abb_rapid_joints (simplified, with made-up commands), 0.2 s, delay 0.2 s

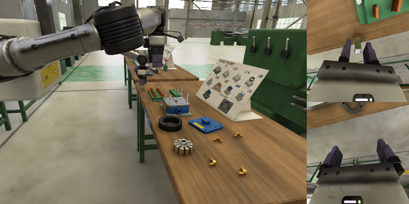R joints 105 26 -88 94 -76 98 -110, 519 -77 1131, 0 0 -100, 0 -100 0, 94. L joints 98 62 -121 79 99 -68 -13, 543 507 883, 0 0 -100, -45 -89 0, 34. Torso joints 303. Camera 374 -852 1256, 17 92 -36, 98 -17 2
T_ROB_R: MoveAbsJ [105.1,25.7,-87.9,94.1,-75.7,97.6,-110.4], v10, fine, tool0;
T_ROB_R: g_MoveTo 94.0;
T_ROB_L: MoveAbsJ [98.3,61.7,-120.8,78.8,99.0,-68.0,-12.6], v10, fine, tool0;
T_ROB_L: g_MoveTo 34.4;
Set_torso [303.3];

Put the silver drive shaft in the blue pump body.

T_ROB_L: MoveAbsJ [98.1,61.7,-120.7,78.8,99.0,-67.7,-12.6], v10, fine, tool0;
T_ROB_L: g_MoveTo 0.4;
